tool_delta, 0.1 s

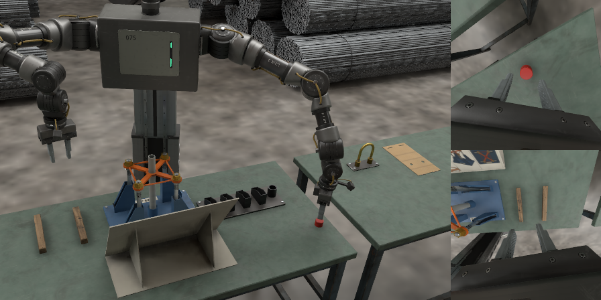R -488 902 1322, 0 100 0, -84 0 -55, 42. L 448 1162 1424, 0 100 0, -31 0 -95, 53. Base. Camera 1230, 4 54 84, 100 -7 0

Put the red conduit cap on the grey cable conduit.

R500500500 L500500505 B500500500
